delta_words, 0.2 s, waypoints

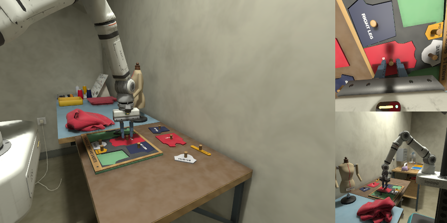R -181 297 734, 0 100 0, -91 0 -41, 28. Base. Camera 336, 1 24 97, 100 -2 0

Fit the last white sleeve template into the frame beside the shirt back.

R right 13 up 25 near 7 ccw 1 open 5 B500500500
